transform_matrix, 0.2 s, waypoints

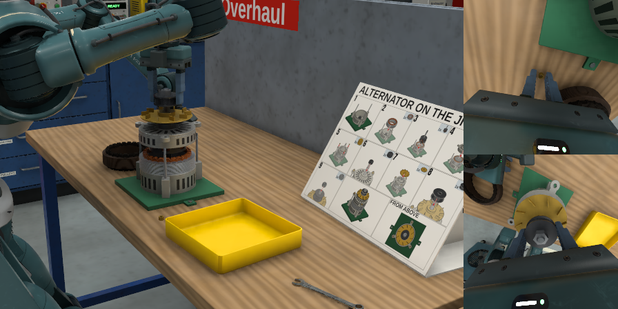R 392 23 228, 0 0 -100, 66 -75 0, 57. L 460 184 14, 0 1 -100, -100 -8 0, 18. Base. Camera -105 -1289 547, 43 85 -31, 89 -45 1
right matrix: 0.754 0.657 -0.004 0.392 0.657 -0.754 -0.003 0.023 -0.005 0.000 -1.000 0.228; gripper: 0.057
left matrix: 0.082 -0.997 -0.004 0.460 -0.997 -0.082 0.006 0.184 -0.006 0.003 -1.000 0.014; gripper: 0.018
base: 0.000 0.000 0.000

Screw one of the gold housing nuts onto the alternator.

right matrix: 0.753 0.658 -0.003 0.390 0.658 -0.753 -0.001 0.023 -0.003 -0.001 -1.000 0.226; gripper: 0.047
left matrix: 0.082 -0.997 -0.002 0.459 -0.997 -0.082 0.006 0.184 -0.006 0.002 -1.000 0.014
